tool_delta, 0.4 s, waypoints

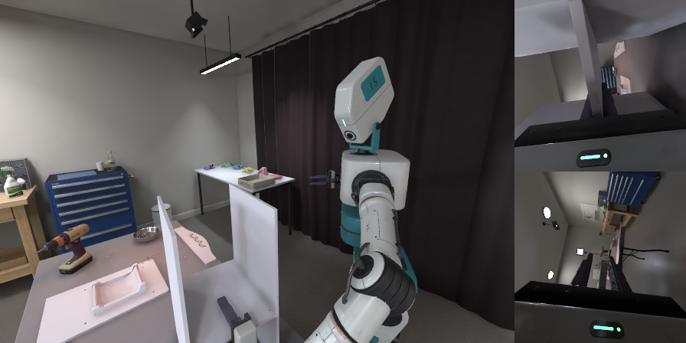R 397 430 1549, -99 1 -12, 0 100 0, 36. L -118 508 523, -50 0 87, 0 100 0, 9. Base. Camera 703, -1 22 98, 100 3 0

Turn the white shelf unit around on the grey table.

R500500499500500500500 L500455500504501501491 B500500500
